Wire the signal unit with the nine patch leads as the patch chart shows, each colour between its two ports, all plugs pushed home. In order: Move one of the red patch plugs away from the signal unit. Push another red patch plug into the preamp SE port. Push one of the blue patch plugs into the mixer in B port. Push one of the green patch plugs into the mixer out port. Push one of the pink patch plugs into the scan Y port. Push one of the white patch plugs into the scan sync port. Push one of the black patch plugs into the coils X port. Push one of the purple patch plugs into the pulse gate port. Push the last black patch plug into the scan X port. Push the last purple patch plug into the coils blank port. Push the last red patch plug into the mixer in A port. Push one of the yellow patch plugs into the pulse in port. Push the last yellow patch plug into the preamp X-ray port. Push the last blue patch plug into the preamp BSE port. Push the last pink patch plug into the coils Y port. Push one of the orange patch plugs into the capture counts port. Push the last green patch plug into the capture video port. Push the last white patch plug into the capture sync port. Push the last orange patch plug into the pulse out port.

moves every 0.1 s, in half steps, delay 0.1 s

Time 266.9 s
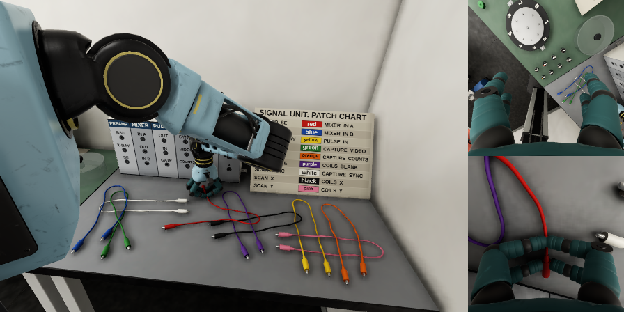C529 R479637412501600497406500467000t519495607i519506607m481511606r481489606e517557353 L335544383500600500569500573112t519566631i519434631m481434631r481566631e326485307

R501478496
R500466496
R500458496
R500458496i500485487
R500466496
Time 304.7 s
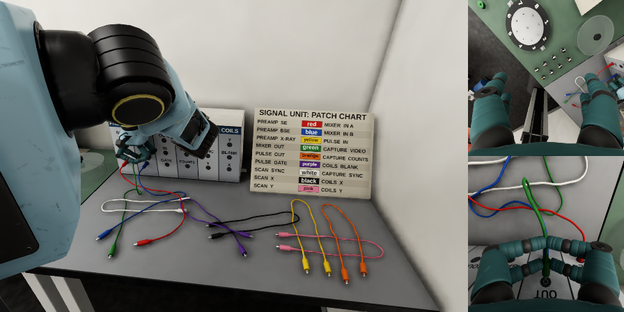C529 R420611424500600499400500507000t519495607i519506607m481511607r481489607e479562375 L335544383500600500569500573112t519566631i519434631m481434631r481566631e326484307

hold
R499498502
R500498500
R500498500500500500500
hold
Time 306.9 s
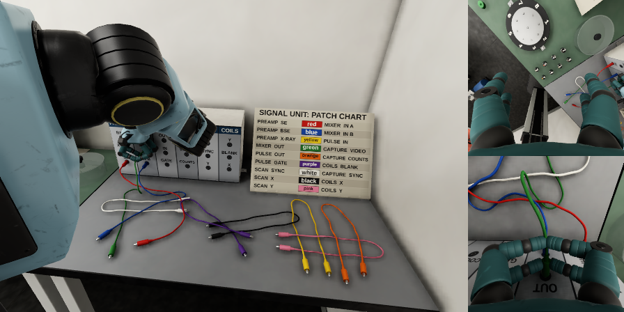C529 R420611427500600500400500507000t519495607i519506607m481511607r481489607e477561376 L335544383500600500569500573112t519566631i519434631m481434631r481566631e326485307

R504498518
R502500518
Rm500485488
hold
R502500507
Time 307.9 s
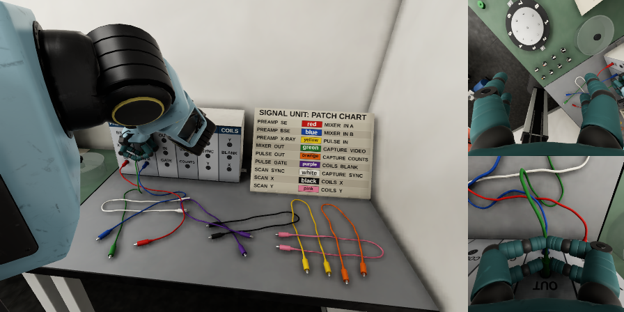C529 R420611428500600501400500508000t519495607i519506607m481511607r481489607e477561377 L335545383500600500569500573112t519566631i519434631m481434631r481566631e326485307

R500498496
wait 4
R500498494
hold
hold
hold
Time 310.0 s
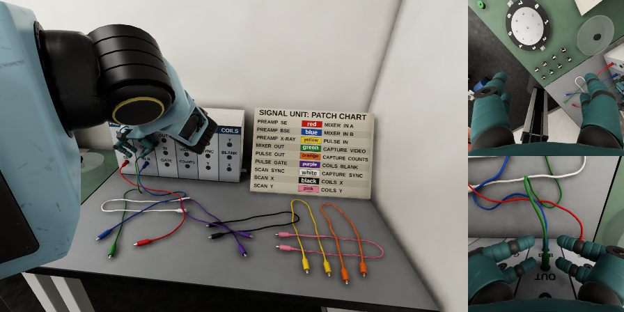C529 R420606426500600501400500507026t519479609i519521609m481521609r481478609e480560377 L335544383500600500569500573112t519566631i519434631m481434631r481566631e326484307

R581492396499446497500
R603504393497432497500
R620512400496428499500
R631516406494430498500
R641520413496436499500
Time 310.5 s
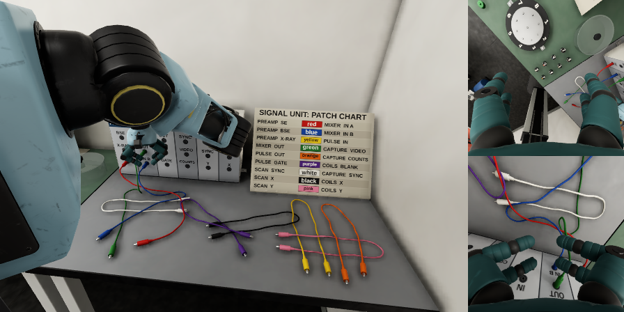C529 R436605408501600501404502473026t519479609i519521609m481521609r481479609e501557369 L335544383500600500569500573112t519566631i519434631m481434631r481566631e326484307

R646520417497442497500
R646520422497446497500
R643520425494450498500
R645520430494452498500
R650520434496456499500
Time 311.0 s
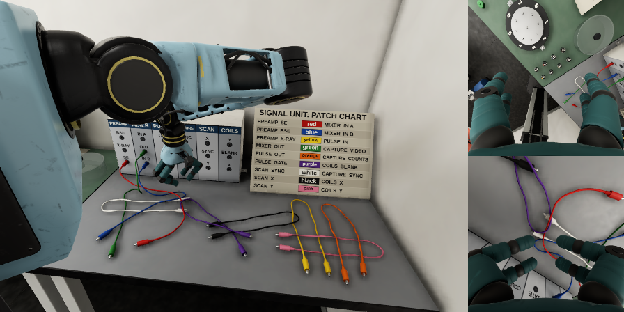C529 R468610391502600501425502434026t519479609i519521609m481521609r481479609e524509362 L336544383500600500569500573112t519566631i519434631m481434631r481566631e326485307

R659520439498458499500
R663520441498460499500
R664524443498460499500
R663526445499458497500
R661530446499458497500
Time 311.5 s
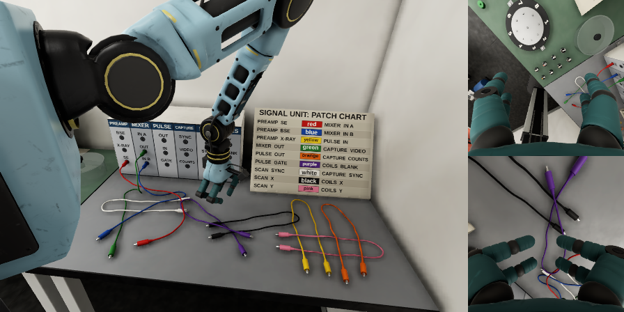C529 R496615380502600500446501416026t519479609i519521609m481521609r481479609e518490358 L335544383500600500568500573112t519566631i519434631m481434631r481566631e326485307

R661528451499456497500
R662530455500454496500
R658534458500452496500
R638540461499452497500
R611542466498454499500
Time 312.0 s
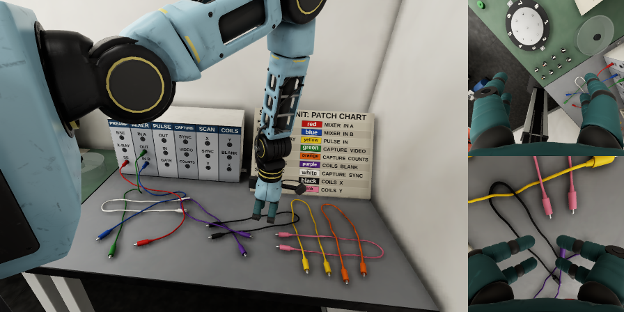C529 R530621370503600500474501404026t519479609i519521609m481521609r481479609e523492352 L335545383500600500569500573112t519566631i519434631m481434631r481566631e326485307

R572536478498464499500
R539526487498476499500
R515514495
hold
hold
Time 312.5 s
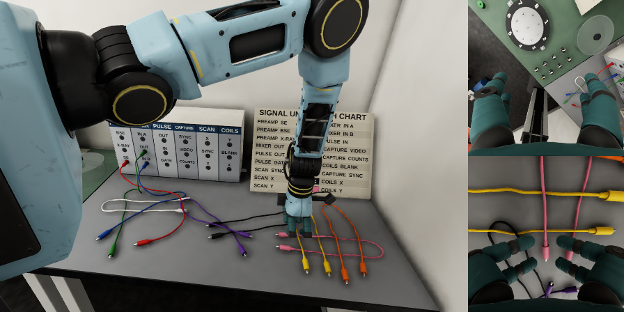C529 R545629366503600500497500400026t519479609i519521609m481521609r481479609e531501343 L335545383500600500569500573112t519566631i519434631m481434631r481566631e326485307

hold
hold
hold
R498500499
hold
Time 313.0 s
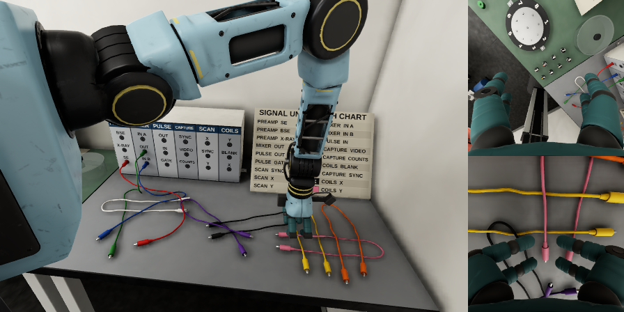C529 R545629366503600500497500400026t519479609i519521609m481521609r481479609e531501344 L335544383500600500569500573112t519566631i519434631m481434631r481566631e326485307

R500500500
hold
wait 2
R501498498500500494500
R503500499500500489500
R504504500502500484500
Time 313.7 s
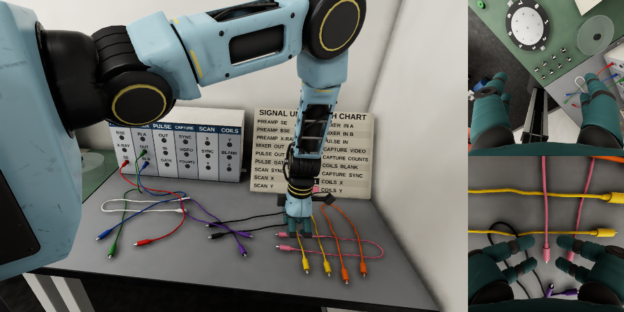C529 R546629366506600500497500400026t519479609i519521609m481521609r481479609e530501346 L335544383500600500569500573112t519566631i519434631m481434631r481566631e326485307

R501512498501500485500
R497522497500500487500
R497528497
R498530495e498528518
R499526497e506524502
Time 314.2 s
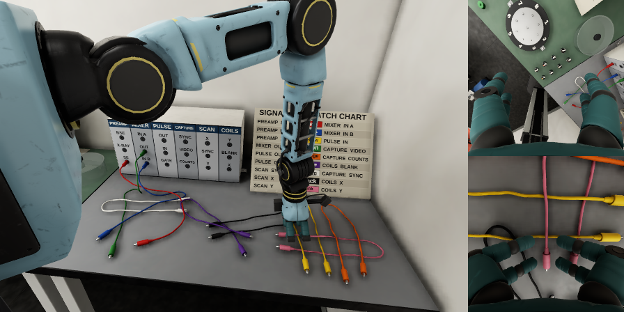C529 R546633366513599500497500400026t519479609i519521609m481521609r481479609e526504356 L335545383500600500569500573112t519566631i519434631m481434631r481566631e326485307

R499518497e508520495
R501512498
hold
hold
R499502497
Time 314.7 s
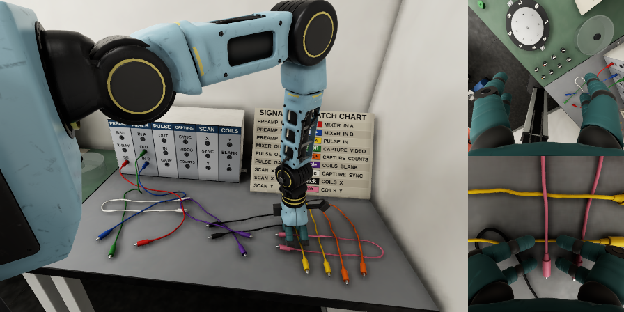C529 R546636366514599500497500400026t519479609i519521609m481521609r481479609e527506356 L335544383500600500569500573112t519566631i519434631m481434631r481566631e326485307

Rr500499500
hold
hold
Rt500505500i500495500m500496500r500504500
R499502497
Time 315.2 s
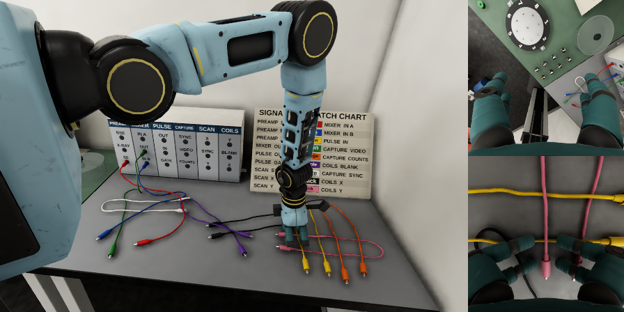C529 R546636366514599500497500400025t519479609i519521609m481520608r481479608e527507356 L335544383500600500569500573112t519566631i519434631m481434631r481566631e326485307

R501504498t500505500i500495500m500496501r500504501
R501504498t500505500i500495500m500496501r500504501
R501506498t500505500i500495500m500496501r500504501
Rt500505500i500495500m500496501r500504501
Rt500505500i500495500m500496501r500504501
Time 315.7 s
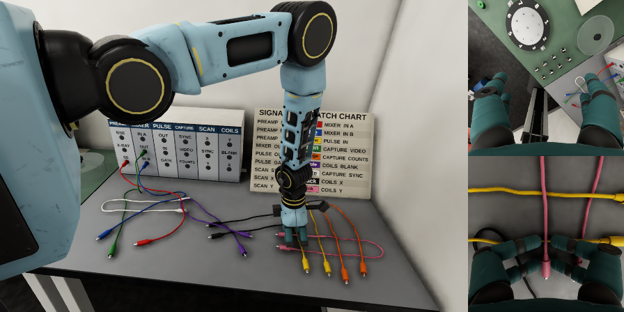C529 R546636366513599500497500400008t519488609i519512609m481513607r481487608e527507356 L335544383500600500569500573112t519566631i519434631m481434631r481566631e326485307

R502506501t500505500i500495500m500502501r500498501
R502508501t500505500i500495500
Rt500505500i500495500
Rt500505500i500495500
Rt500504497i500493496m500495499r500505499
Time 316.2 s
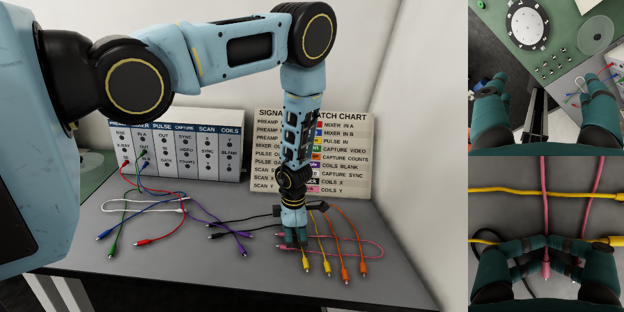C529 R546637366514599500497500400000t519494610i519508610m481513607r481487607e527507356 L335544383500600500569500573112t519566631i519434631m481434631r481566631e326485307

R501506498t500508492i500486488m500488493r500512493
R501504498t500512489i500481483m500483488r500517488
R501498498t500511490i500483484m500485489
R501490498i500483485
R501476498
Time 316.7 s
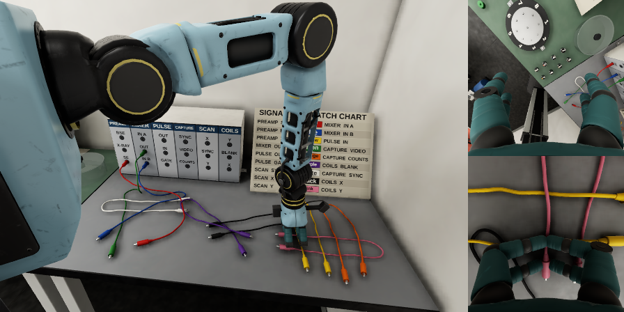C529 R546636366513599500497500400000t519495608i519507609m481511606r481489606e527507356 L335544383500600500569500573112t519566631i519434631m481434631r481566631e326485307

R501464498501500498500
R499458497
R497458497
R497468497
R497478497
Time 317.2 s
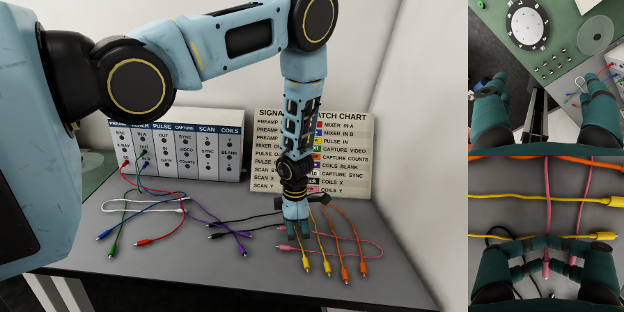C529 R546629366514599500497501400000t519495608i519507609m481511607r481489607e526500355 L335544383500600500569500573112t519566631i519434631m481434631r481566631e326485307

hold
hold
hold
hold
hold
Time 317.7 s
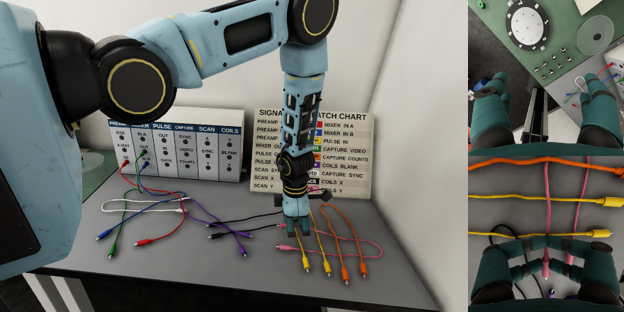C529 R546628366514599500497500400000t519495608i519507609m481511607r481489607e525499354 L335544383500600500569500573112t519566631i519434631m481434631r481566631e326485307

R490494498500508500500
R478490501502518501500e490490509
R452482508502538501500e489480507
R424476515504558501500
R395474525504572501500
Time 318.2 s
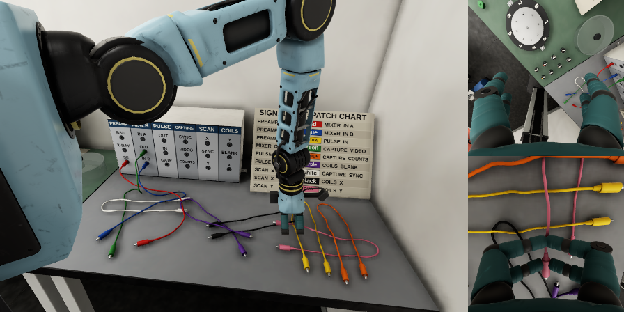C529 R542626367514599499484501401000t519495608i519507609m481511607r481489607e524497355 L335544383500600500569500573112t519566631i519434631m481434631r481566631e326485307

R379476534506576502500
R370480541506576502500
R367482547506576502500
R370486552503576503500
R370488557505574504500
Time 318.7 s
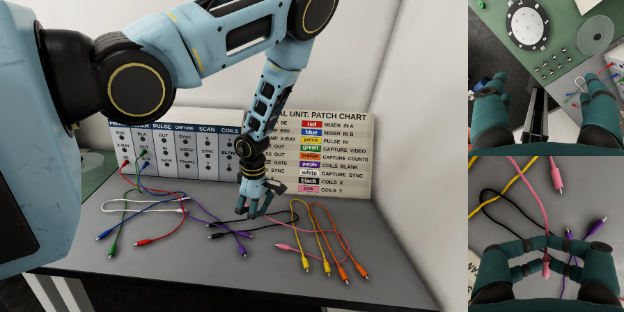C529 R517622376512599495436504423000t519495608i519507609m481511607r481489607e525495353 L335544383500600500569500573112t519566631i519434631m481434631r481566631e326485307

R375490562504574506500
R379492568506576507500
R387496574506580507500
R396500579506582507500
R409504586506582507500
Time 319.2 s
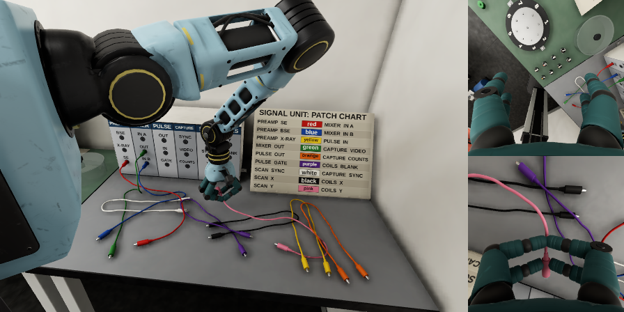C529 R492620390505600494405503468000t519495608i519506609m481511607r481489607e527507356 L335544383500600500569500573112t519566631i519434631m481434631r481566631e326484307

R421508592506576507500
R439512595509554505500
R456514595509530503500
R476514581
R490512562506502500500
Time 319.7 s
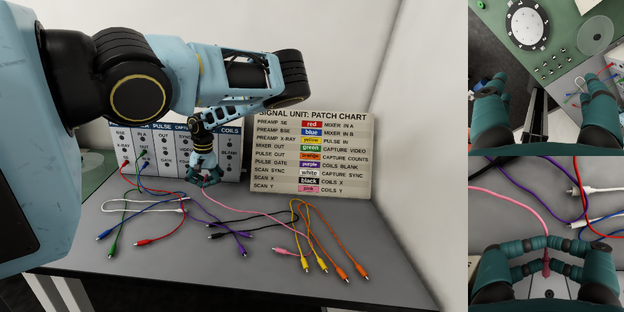C529 R478623409500600497400500509000t519495608i519506609m481511607r481489607e524527362 L335544383500600500569500573112t519566631i519434631m481434631r481566631e326484307

R498508540
R502504522
R502500507504500500500
R501498503
hold
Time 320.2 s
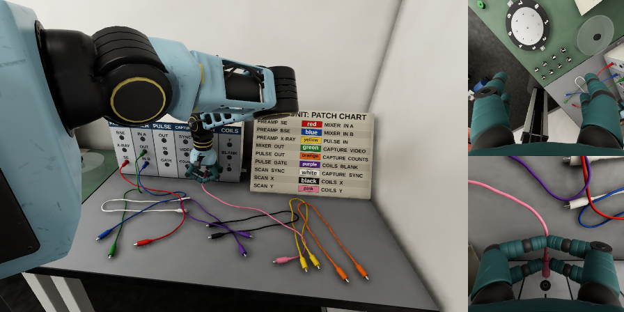C529 R477624416500600499400500509000t519495608i519506609m481511607r481489607e521534364 L335544383500600500569500573112t519566631i519434631m481434631r481566631e326484307

hold
hold
hold
R501500503
R502500507501498498500
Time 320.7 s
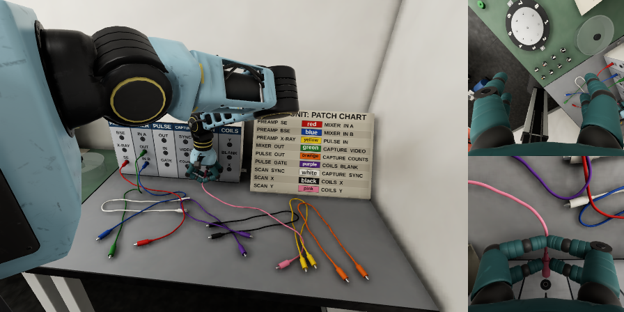C529 R478624417500600500400500509000t519495608i519506609m481511607r481489607e521534364 L335544383500600500569500573112t519566631i519434631m481434631r481566631e326484307

R502500511
R502500511
R503500510
R502500507
R500498504
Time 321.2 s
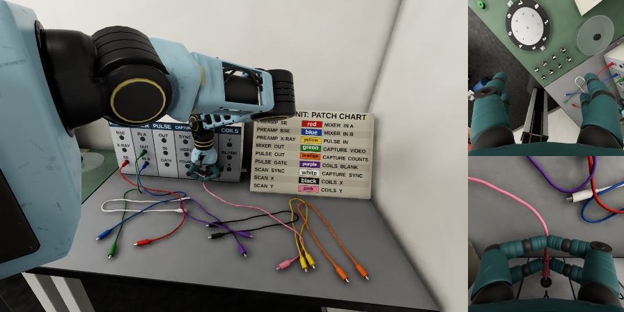C529 R478625419500600500400500509000t519495608i519506609m481511607r481489607e520536365 L335544383500600500569500573112t519566631i519434631m481434631r481566631e326484307

hold
hold
hold
hold
R500498500
hold
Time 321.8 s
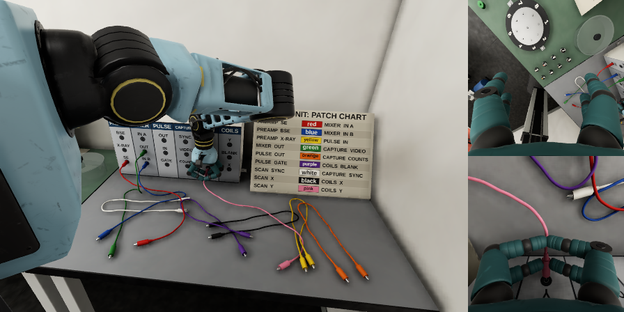C529 R478625420500600500400500509000t519495608i519506609m481511607r481489607e520536365 L335544383500600500569500573112t519566631i519434631m481434631r481566631e326484307

hold
R500498500
hold
R500498500
hold
R499498502
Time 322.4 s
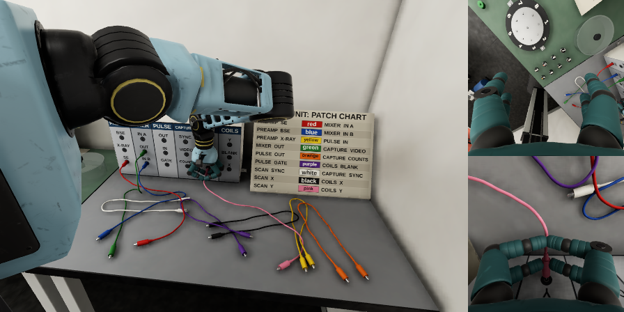C529 R478625420500600500400500509000t519495608i519506608m481511607r481489607e520536365 L335544383500600500569500573112t519566631i519434631m481434631r481566631e326484307

hold
R499498502
R499498502
R499498504
R500498504
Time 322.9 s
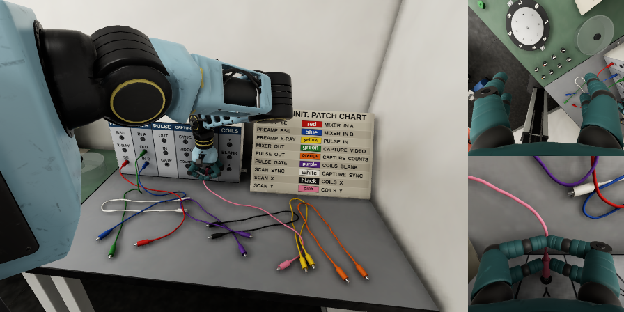C529 R478625421500600500400500509000t519495608i519506608m481511607r481489607e519537365 L335544383500600500569500573112t519566631i519434631m481434631r481566631e326484307

hold
hold
hold
R499494502
R499492502
hold
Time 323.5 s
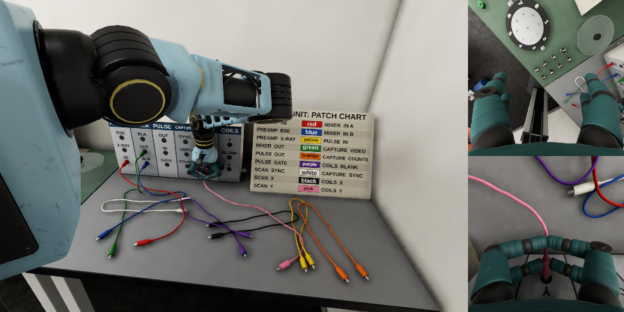C529 R478624421500600500400501509000t519495608i519506608m481511607r481489607e519537365 L335544383500600500569500573112t519566631i519434631m481434631r481566631e326485307

R499492504m500485488
R499492508
R500494513
R501496515
R502496518
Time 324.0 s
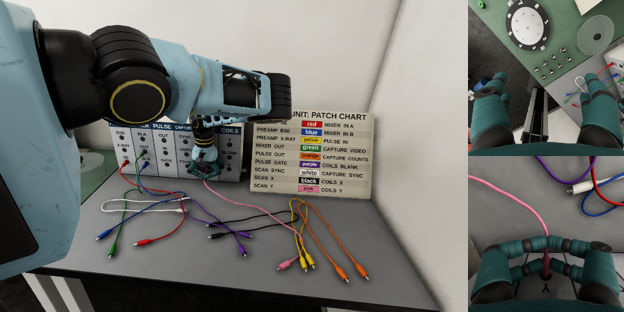C529 R478624422500600499400501509000t519495608i519506608m481511607r481489607e519537365 L335544383500600500569500573112t519566631i519434631m481434631r481566631e326485307

R502496518
R502496518
R501498513
R500498511
R500498506
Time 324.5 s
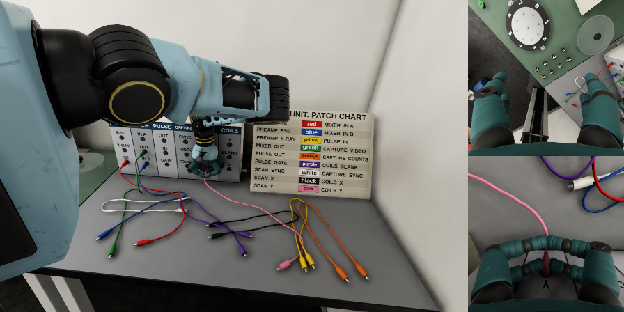C529 R479624423501600500400501509000t519495608i519506608m481511607r481489607e518538366 L335544382500600500569500573112t519566631i519434631m481434631r481566631e326485307

R500498500
R500498496
R500498494
hold
hold
